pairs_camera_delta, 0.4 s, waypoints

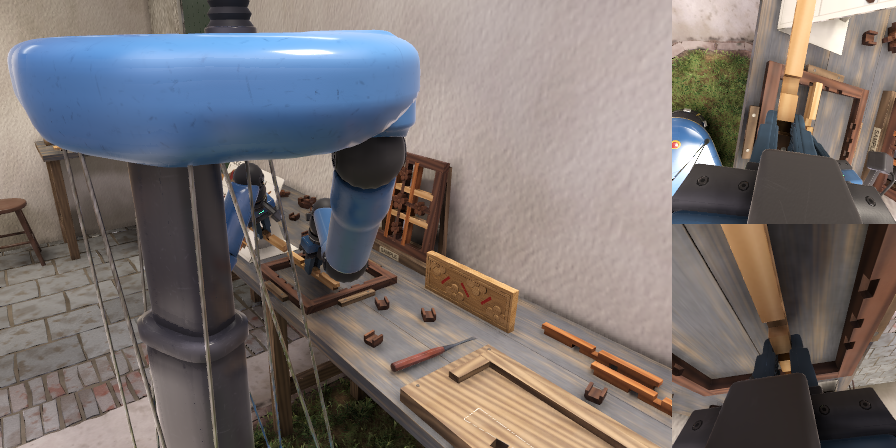R -73 133 1514, -20 76 62, -83 21 -52, 17. L -214 21 1447, 5 63 77, 77 -52 38, 17. Base. Camera 714, -1 -93 -36

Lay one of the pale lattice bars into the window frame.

R: position x=+2 y=+16 z=+5 grip=-17 | L: position x=+0 y=+0 z=-1 grip=-17 | base forward=+0 left=+0 turn_left=+0.0
